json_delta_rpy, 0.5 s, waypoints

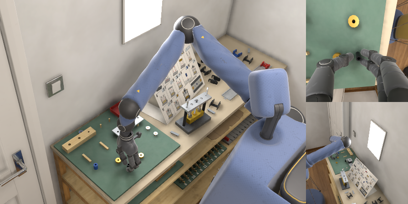R 568 136 897, -7 0 -100, -100 7 7, 19, tips 0 -21 177, 15 20 178, -15 20 178. Base. Camera -219 916 2334, 47 -56 -68, -73 -69 6

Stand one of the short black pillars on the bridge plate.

{"arm": {"position": {"x": -0.3, "y": 0.0, "z": -0.1}, "grip": 0.05, "thumb": {"thumb_x": 0.0, "thumb_y": 6.6, "thumb_z": 0.0}, "index": {"index_x": 0.0, "index_y": -6.2, "index_z": 0.0}, "middle": {"middle_x": 0.0, "middle_y": -6.3, "middle_z": 0.1}}}
